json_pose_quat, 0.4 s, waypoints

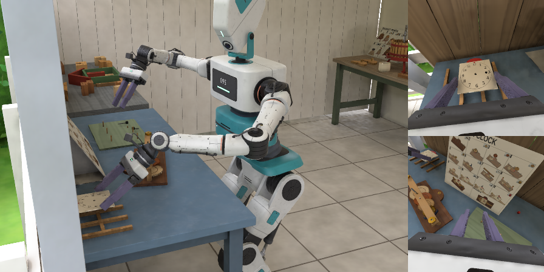R 504 -285 184, 61 26 -75, 39 -92 0, 40. L 740 274 63, 78 -8 -62, -10 -99 0, 109. Base. Camera 1038 1618 784, -41 -84 -36, -89 45 -1
{"right": {"position": [0.504, -0.285, 0.184], "rotation": [0.070, -0.917, -0.186, -0.345], "gripper": 0.040}, "left": {"position": [0.740, 0.274, 0.063], "rotation": [0.022, 0.898, -0.048, 0.436], "gripper": 0.109}, "base": [0.000, 0.000, 0.000]}

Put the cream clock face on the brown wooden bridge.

{"left": {"position": [0.628, 0.174, 0.111], "rotation": [0.047, 0.896, -0.092, 0.432], "gripper": 0.099}, "base": [0.000, 0.000, 0.001]}
